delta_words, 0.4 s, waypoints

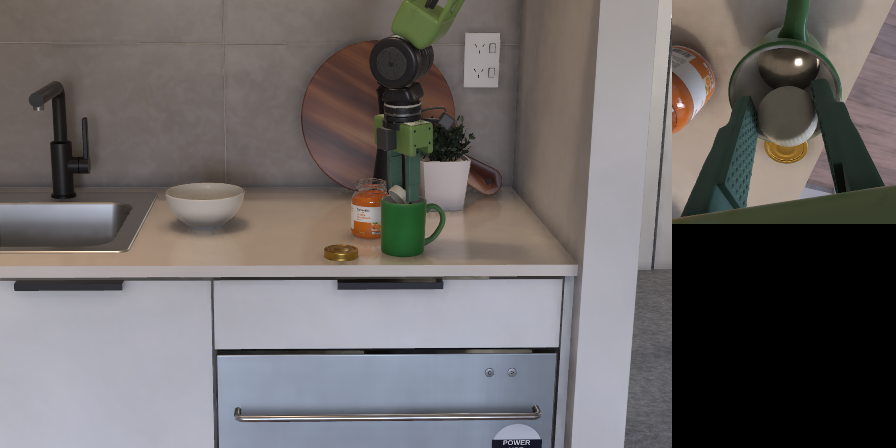R 122 441 1896, 4 100 7, 52 4 -85, 39. Base. Camera 540, 0 25 97, 100 -1 0

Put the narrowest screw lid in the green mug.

R down 26 away 1 tipaway 0 close 9 B500500500
